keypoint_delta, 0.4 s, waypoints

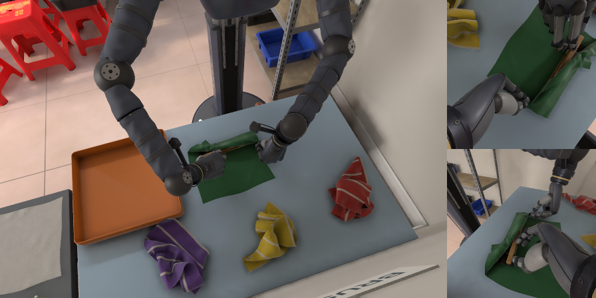R -73 796 372, -16 84 51, 95 -1 31, 30, tips 15 24 124, 25 68 126, 6 70 126, -10 41 63, -22 40 57. L 104 820 423, -19 74 64, 16 -62 77, 0, tips 14 -41 125, 24 -46 124, 7 -49 126, -10 -43 56, -22 -42 51. Base. Camera 847, -3 89 45, 100 3 0

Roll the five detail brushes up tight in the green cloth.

R476471554510526444520524457t500496499i500504500m500502500r500500503l500499502 L500499500t502488495i498504499m499507496r500500500l500500500 B500500500
